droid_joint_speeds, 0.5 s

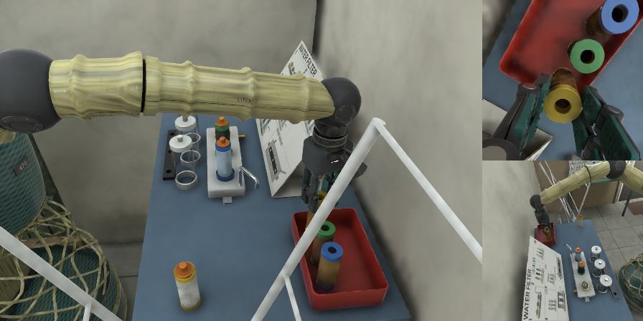R joints 124 7 30 55 -29 -76 82, 967 -124 151, -1 1 -100, -89 -46 0, 37. Torso joints 441. Camera 870 -714 721, -9 77 -63, 100 9 -3

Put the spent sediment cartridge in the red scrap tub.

[-0.06, 0.01, -0.01, 0.04, -0.02, 0.09, 0.01, 0.76, -0.001]
